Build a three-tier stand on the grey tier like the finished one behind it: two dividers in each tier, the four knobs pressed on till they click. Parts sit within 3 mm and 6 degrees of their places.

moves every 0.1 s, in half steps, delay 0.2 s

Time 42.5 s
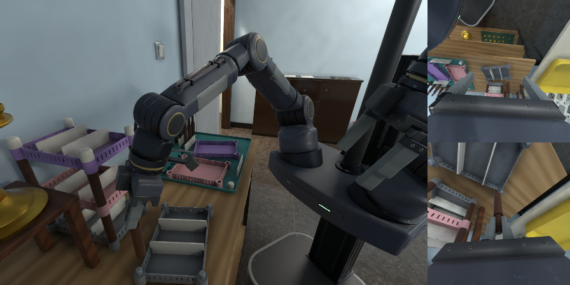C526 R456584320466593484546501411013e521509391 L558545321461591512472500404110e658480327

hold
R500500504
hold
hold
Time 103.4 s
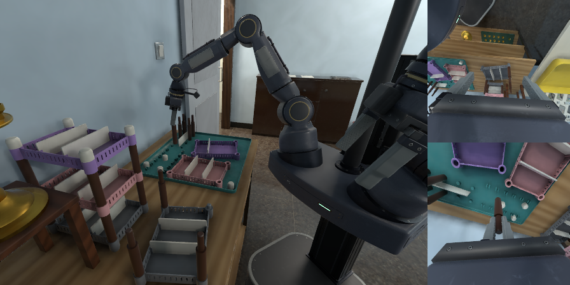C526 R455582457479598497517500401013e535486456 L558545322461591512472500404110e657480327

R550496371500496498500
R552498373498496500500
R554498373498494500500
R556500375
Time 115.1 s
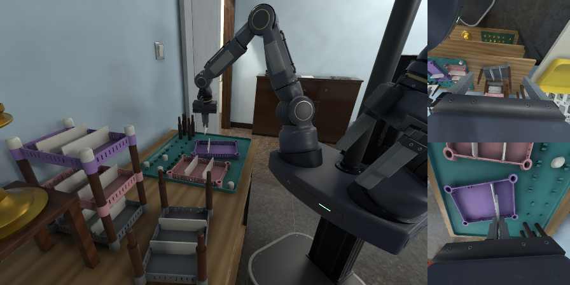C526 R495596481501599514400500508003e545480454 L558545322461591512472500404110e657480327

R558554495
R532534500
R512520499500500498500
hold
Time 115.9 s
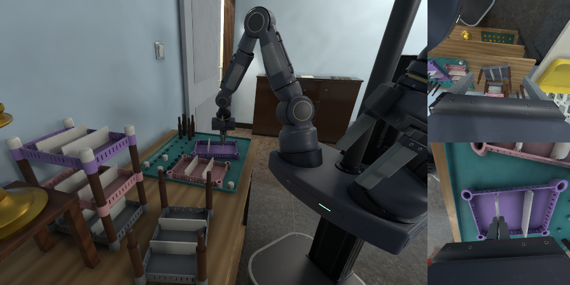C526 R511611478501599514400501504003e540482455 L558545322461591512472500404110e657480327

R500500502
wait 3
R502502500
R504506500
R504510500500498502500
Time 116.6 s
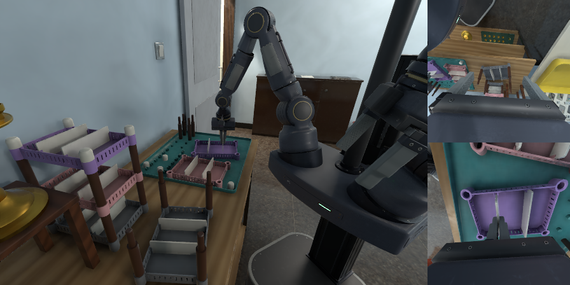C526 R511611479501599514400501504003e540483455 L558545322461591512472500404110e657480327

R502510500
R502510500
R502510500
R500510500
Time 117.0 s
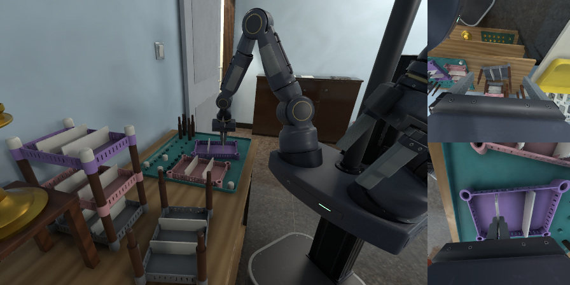C526 R511614479500599514400500503003e538484455 L558545322461591512472500404110e657480327

R500510500
R502510500
R502510500
R502510500
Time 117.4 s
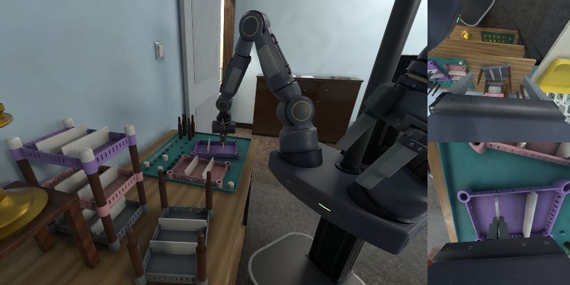C526 R511616479500599514400500503003e535486455 L558545322461591512472500404110e657480327

R502510500
R500510500
R500510500
R502508500
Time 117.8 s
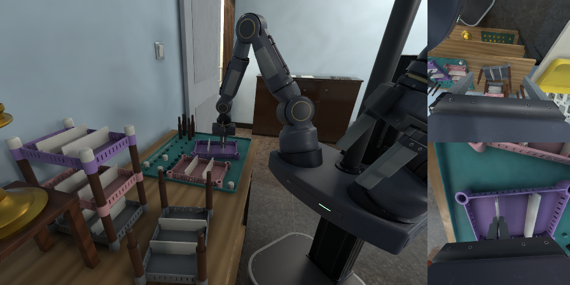C526 R511619479500599514400500504003e532487455 L558545322461591512472500404110e657480327

R502508500
R502506500
R502498500
hold
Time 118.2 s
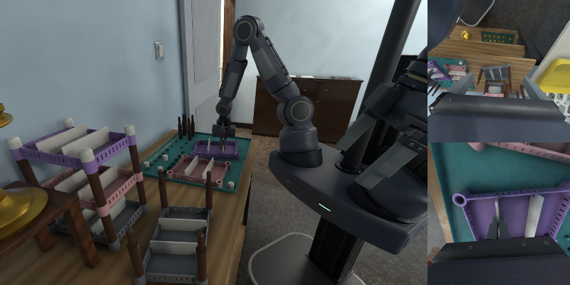C526 R511621479500599514400500503003e531488455 L558545322461591512472500404110e657480327

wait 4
R500500500500500500514
hold
hold
hold
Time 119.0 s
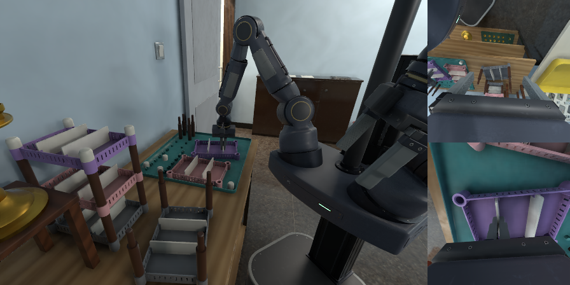C526 R511621479500599514400500504003e531488455 L558545322461591512472500404110e657480327

hold
hold
R502496500
R502480500
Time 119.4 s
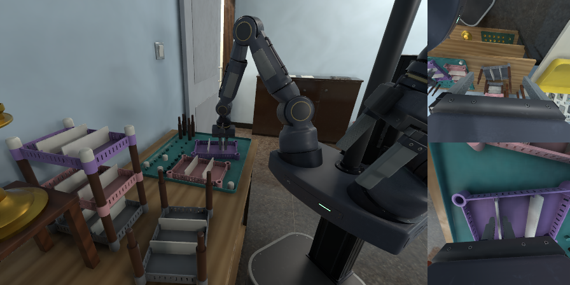C526 R511621479500599514400500503017e531488455 L558545322461591512472500404110e657480327

R502460500500500500508
R493450488500488500500
R483448477500470500500
R468462461500446500500
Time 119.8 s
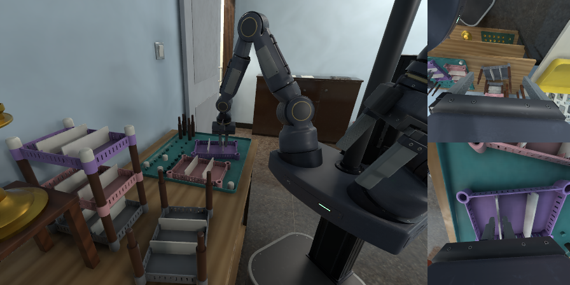C526 R511613478500599514400500500017e538484454 L558545322461591512472500404110e657480327

R460478450500426500500
R455488444500414500500
R455492444500412500500
R457496444500412500500
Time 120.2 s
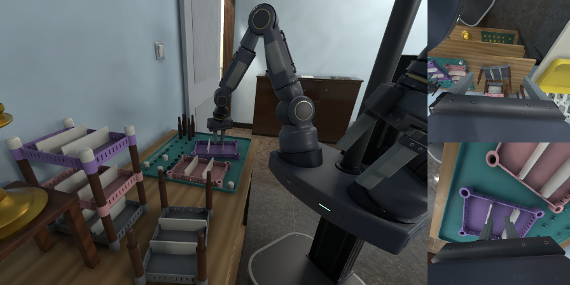C526 R502608468493599512413500450025e543481454 L558545322461591512472500404110e657480327

R457502442500414500500
R461510448498430500500
R464518452498448500500
R478520469500470500500
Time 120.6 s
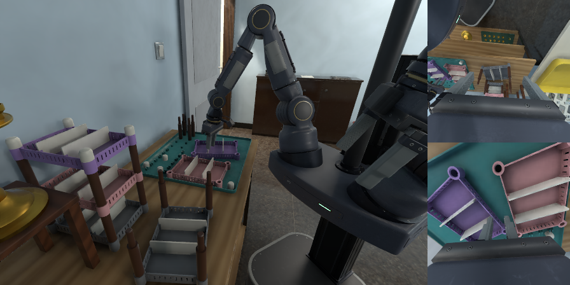C526 R493608455487599506459500409025e540483454 L558545322461591512472500404110e657480327

R491516486
R500508498
R502502500
hold
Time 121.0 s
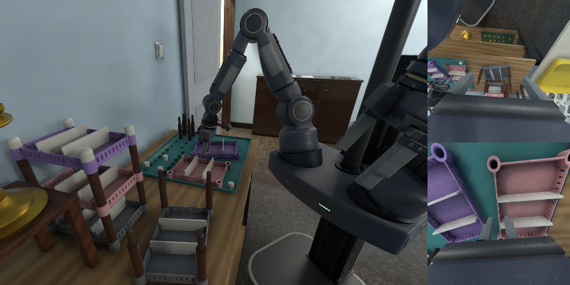C526 R490612451487599504471500404025e535485453 L558545322461591512472500404110e657480327

hold
hold
hold
R502514502
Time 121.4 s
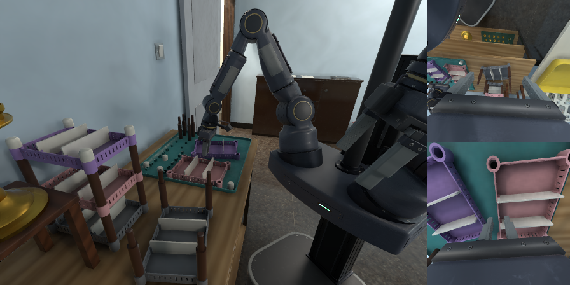C526 R490612451487599504471500404025e535485453 L558545322461591512472500404110e657480327

R502532502
R500544500
R500548500
R502538502
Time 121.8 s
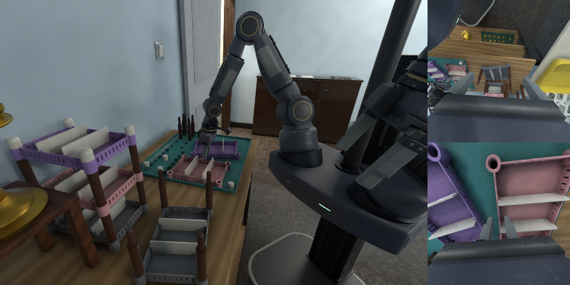C526 R490618451487599504471500404025e529489452 L558545322461591512472500404110e657480327

R502524502498500500475
R502510500
R502502500
hold
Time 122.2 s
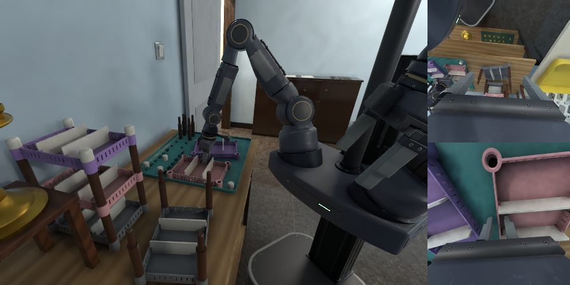C526 R490624451487599503471499404014e523493451 L558545322461591512472500404110e657480327

hold
hold
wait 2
R502476500
R502448500
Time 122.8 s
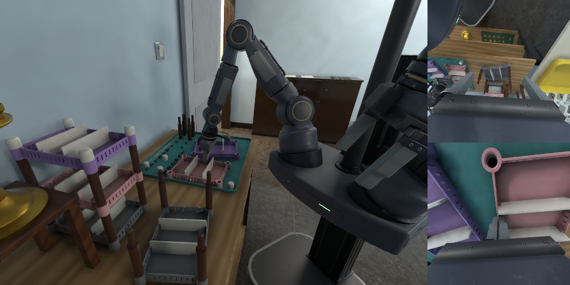C526 R490624451487599504471500404003e523493451 L558545322461591512472500404110e657480327

R502414498500494502500
R504390494500488502500
R505376480498476500500
R504376462498464500500
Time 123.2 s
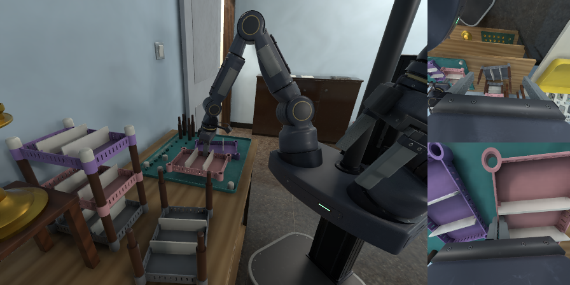C526 R490608451486599504475500403003e539483454 L558545322461591512472500404110e657480327

R501384436500452500500
R496398410500444500500
R489422392498440500500
R482440379498434500500
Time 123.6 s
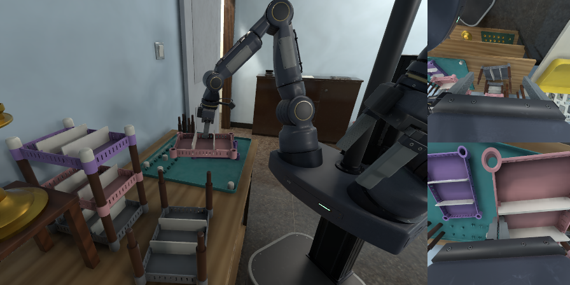C526 R490583438486599499510501400003e557477457 L558545322461591512472500404110e657480327

R476458375498432500500
R470468369498428500500
R466480371498430500500
R462486372498430500500
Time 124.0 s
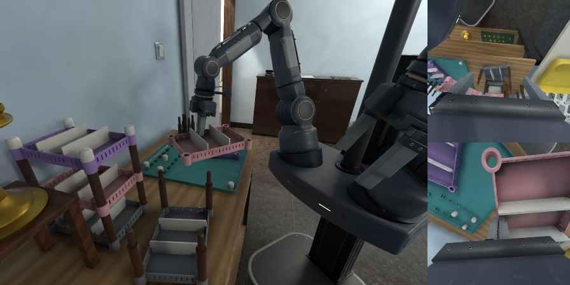C526 R485573410489599492559500419003e549478453 L558545322461591512472500404110e657480327

R458492372498432500500
R454496372498436500500e409542440
R452502376498442500500
R450506380498450500500
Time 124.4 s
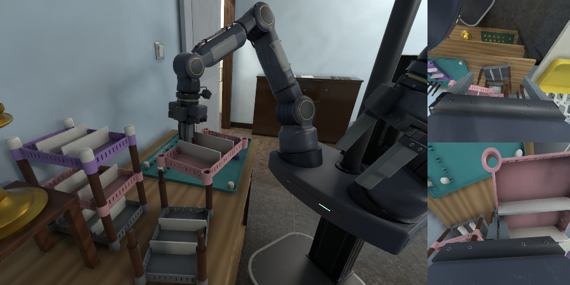C526 R476571381495599488591500459003e530485440 L558545322461591512472500404110e657480327

R446510384498458500500
R443514391498466500500
R452518412498480500500
R465520440498492502500
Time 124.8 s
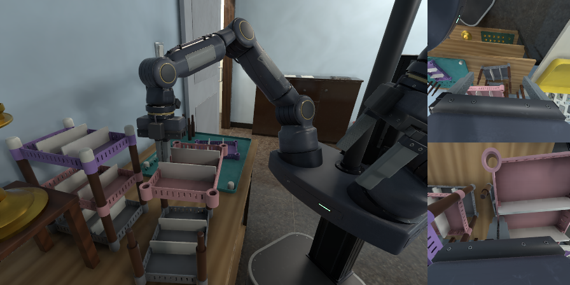C526 R464574356500599487600499492003e514500421 L558545322461591512472500404110e658480327

R478516469
R492512490
R498506500
hold
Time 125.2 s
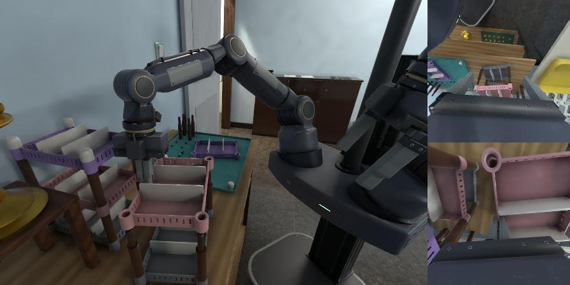C526 R459578347499599486600500496003e510507413 L558545322461591512472500404110e658480327

R500498502500500498500
hold
hold
hold
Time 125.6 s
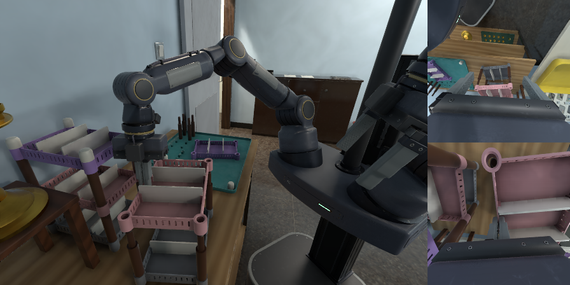C526 R458579347500599486600500496003e510508413 L558545322461591512472500404110e658480327

hold
R504496504
hold
hold
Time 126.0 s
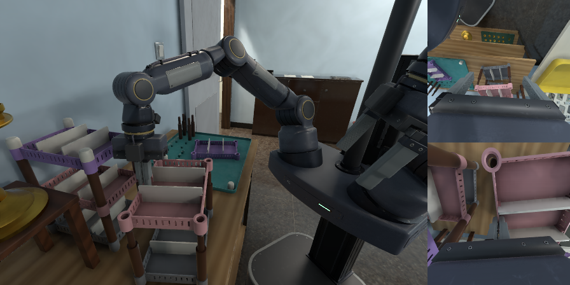C526 R458579347500599486600500496003e510508413 L558545322461591512472500404110e658480327

hold
R502500502
R500504502502502498500
R500508502
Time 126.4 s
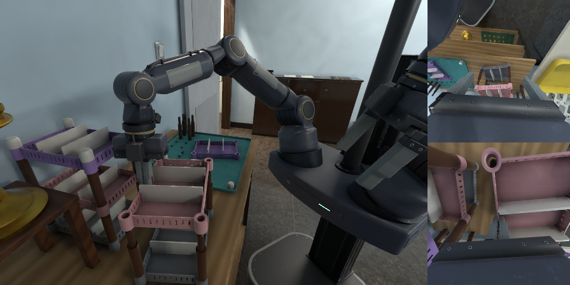C526 R458579347500599486600500496003e510507413 L558545322461591512472500404110e658480327

R502508500
R502508502
R502508502
R502508502
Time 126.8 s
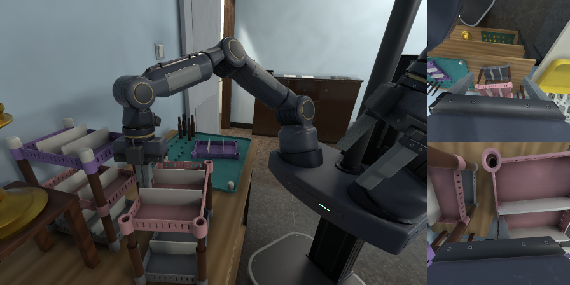C526 R458581347500599487600499495003e509509412 L558545322461591512472500404110e658480327

R502508502
R502510502
R502510502
R502508502
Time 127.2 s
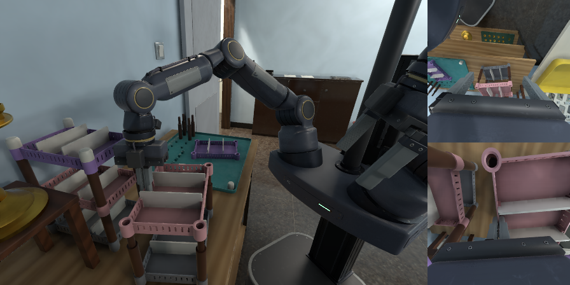C526 R458583347500599487600499495003e509509412 L558545322461591512472500404110e658480327

R502508502
R502508500
R502508500
R502508502
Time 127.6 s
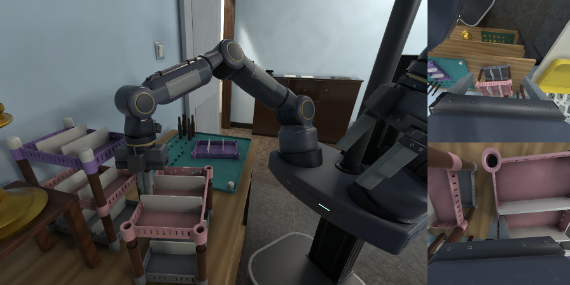C526 R458586347500599487600499495003e509510412 L558545322461591512472500404110e658480327

R502508502
R502508502
R502508502
R502508502
